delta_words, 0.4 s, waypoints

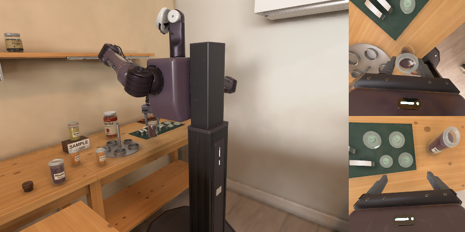R 38 395 1569, -11 91 39, 66 -22 72, 110. L -150 375 1284, 0 100 0, 100 0 -5, 59. Base. Camera 494, -1 25 97, 100 3 0

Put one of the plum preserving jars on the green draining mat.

R right 0 L right 1 down 23 near 1 close 9 B500500500
